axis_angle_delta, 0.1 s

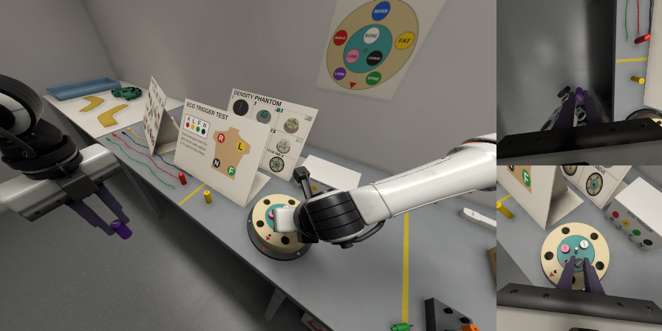R 408 -116 74, 47 2 -88, 4 -100 0, 20. L 343 291 180, 0 0 -100, 85 -53 0, 20. Base. Head 0 41. Camera 154 0 513, 75 0 -66, 0 -100 0

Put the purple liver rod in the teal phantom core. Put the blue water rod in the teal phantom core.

right position: -0.1 -0.1 -0.4; rotation: -0.24 0.97 -0.04 0.3; gripper: 0.9
left position: 0.0 0.0 0.0; gripper: 0.8
base: 0.0 0.0 0.0
head: -0.1 0.1
